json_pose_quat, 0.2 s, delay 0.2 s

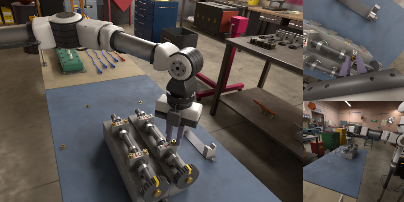R 714 -445 128, 0 0 -100, 46 -89 0, 17. Base. Camera 357 -744 530, 56 64 -52, 77 -63 6
{"arm": {"position": [0.714, -0.445, 0.128], "rotation": [0.001, -0.971, -0.239, 0.000], "gripper": 0.017}, "base": [0.000, 0.000, 0.000]}

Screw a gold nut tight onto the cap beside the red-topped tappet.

{"arm": {"rotation": [0.001, -0.769, -0.639, -0.003]}}
